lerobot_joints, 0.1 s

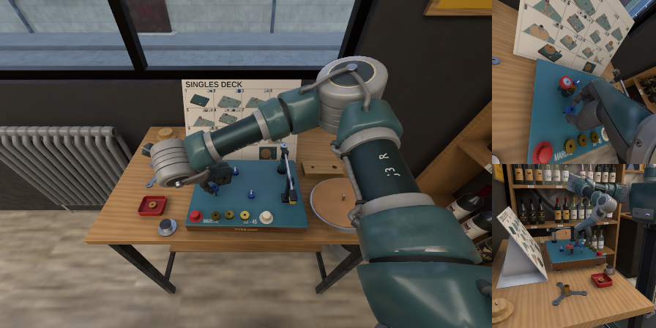R joints 104 20 -110 112 -109 98 -43, 492 -25 897, 0 0 -100, 70 -72 0, 7, tips 15 32 124, 15 63 126, 7 45 63, -10 42 56, -22 42 51. Torso joints 623. Base. Camera 132 -23 1346, 68 -18 -71, -26 -97 0
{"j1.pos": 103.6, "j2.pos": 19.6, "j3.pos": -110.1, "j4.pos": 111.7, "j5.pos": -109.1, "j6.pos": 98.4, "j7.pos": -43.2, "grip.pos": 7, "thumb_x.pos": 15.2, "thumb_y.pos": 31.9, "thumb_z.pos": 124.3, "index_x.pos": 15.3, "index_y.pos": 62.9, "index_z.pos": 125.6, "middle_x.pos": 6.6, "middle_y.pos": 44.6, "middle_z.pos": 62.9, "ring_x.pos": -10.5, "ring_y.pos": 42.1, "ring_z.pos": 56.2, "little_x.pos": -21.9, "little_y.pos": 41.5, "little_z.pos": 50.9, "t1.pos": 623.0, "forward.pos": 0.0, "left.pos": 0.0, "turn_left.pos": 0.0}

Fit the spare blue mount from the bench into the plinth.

{"j1.pos": 103.3, "j2.pos": 19.7, "j3.pos": -110.4, "j4.pos": 111.6, "j5.pos": -109.6, "j6.pos": 98.2, "j7.pos": -43.2, "grip.pos": 0, "thumb_x.pos": 16.0, "thumb_y.pos": 40.0, "thumb_z.pos": 122.1, "index_x.pos": 16.5, "index_y.pos": 54.2, "index_z.pos": 123.4, "middle_x.pos": 6.6, "middle_y.pos": 44.7, "middle_z.pos": 62.8, "ring_x.pos": -10.7, "ring_y.pos": 42.3, "ring_z.pos": 56.1, "little_x.pos": -21.5, "little_y.pos": 41.5, "little_z.pos": 50.7, "t1.pos": 623.0, "forward.pos": 0.0, "left.pos": 0.0, "turn_left.pos": 0.0}
